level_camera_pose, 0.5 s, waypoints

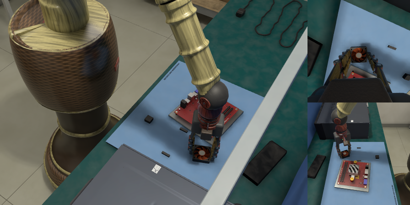R 157 960 615, 0 100 0, -98 0 18, 57. Camera 997, 0 76 65, 100 0 0
R539740404500600500402500518057

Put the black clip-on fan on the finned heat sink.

R540719407500600500402500519049
